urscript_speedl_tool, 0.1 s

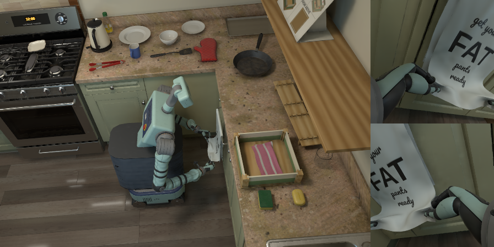R 61 1975 1318, 18 35 92, 98 0 -20, 0, tips 13 34 105, 18 41 105, 4 40 106. L 52 1975 1513, 29 34 -89, -95 0 -30, 0, tips 14 -35 105, 19 -44 106, 5 -40 105. Base. Camera 2421, -5 76 65, 100 7 0

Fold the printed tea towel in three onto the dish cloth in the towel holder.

speedl(in_tool([0.034, -0.013, -0.014, 0.00, -0.08, 0.08]), a=5) # right
rq_move(254) # right
set_thumb([0.000, 0.000, 0.000]) # right
set_index([0.000, 0.000, 0.000]) # right
set_middle([0.000, 0.000, 0.000]) # right
speedl(in_tool([0.028, 0.017, -0.025, 0.02, -0.08, 0.00]), a=5) # left
rq_move(255) # left
set_thumb([0.000, 0.000, 0.000]) # left
set_index([0.000, 0.000, 0.000]) # left
set_middle([0.000, 0.000, 0.000]) # left
set_base([0.000, 0.000, 0.00])
